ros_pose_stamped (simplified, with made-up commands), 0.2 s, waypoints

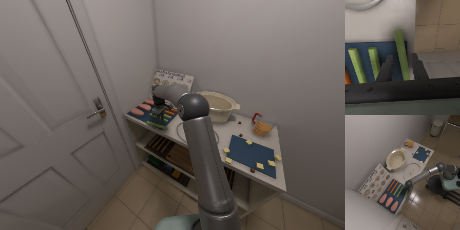R 640 170 83, -1 -1 -100, -84 55 0, 33. Base. Head -5 38. Camera 19 143 614, 78 -7 -62, -9 -100 0
pose: {position: {x: 0.6396, y: 0.1696, z: 0.0830}, orientation: {x: 0.475, y: -0.880, z: 0.001, w: 0.004}}
gripper: {position: 0.0330}
base: {forward: 0.0000, left: 0.0000, turn_left: 0.000}
head: {pan: -0.088, tilt: 0.665}

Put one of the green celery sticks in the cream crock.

pose: {position: {x: 0.6581, y: 0.1980, z: 0.0720}, orientation: {x: 0.502, y: -0.865, z: 0.000, w: -0.002}}
base: {forward: -0.0003, left: 0.0003, turn_left: 0.000}
head: {pan: -0.086, tilt: 0.662}
